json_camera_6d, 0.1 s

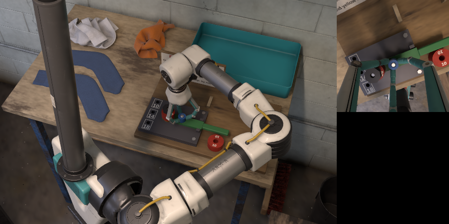R 47 15 1561, 9 48 87, 30 82 -48, 23, tips 0 -16 199, 16 10 199, -16 9 199. Camera 1330, -1 -60 -80
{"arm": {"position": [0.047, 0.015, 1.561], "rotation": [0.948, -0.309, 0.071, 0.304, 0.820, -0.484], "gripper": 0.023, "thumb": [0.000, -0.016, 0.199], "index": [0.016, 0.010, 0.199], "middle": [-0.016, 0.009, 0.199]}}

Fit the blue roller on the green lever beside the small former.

{"arm": {"position": [0.048, 0.013, 1.558], "rotation": [0.948, -0.309, 0.071, 0.304, 0.820, -0.484], "gripper": 0.024, "thumb": [0.000, -0.017, 0.199], "index": [0.017, 0.010, 0.199], "middle": [-0.016, 0.009, 0.199]}}
